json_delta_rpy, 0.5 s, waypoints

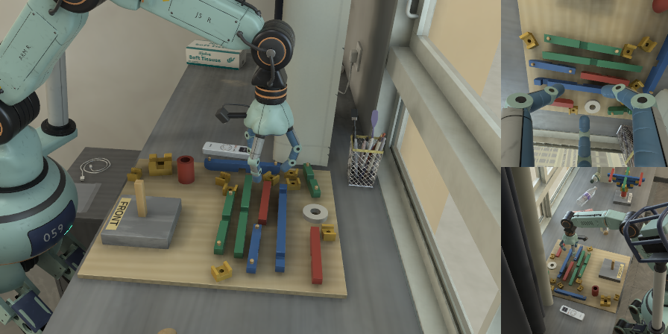R 526 139 970, 0 0 -100, 3 100 0, 62, tips 0 -42 146, 32 19 146, -32 19 146. Base. Camera 801 -591 1466, -33 77 -54, 91 41 3

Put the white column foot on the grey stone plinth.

{"arm": {"position": {"x": 82.8, "y": 89.9, "z": -108.8}, "rotation": {"roll": 0.2, "pitch": -0.3, "yaw": -0.9}, "grip": 0.48, "thumb": {"thumb_x": 0.0, "thumb_y": 0.2, "thumb_z": -0.1}, "index": {"index_x": 4.4, "index_y": 2.7, "index_z": 0.7}, "middle": {"middle_x": -4.4, "middle_y": 2.7, "middle_z": 0.7}}}
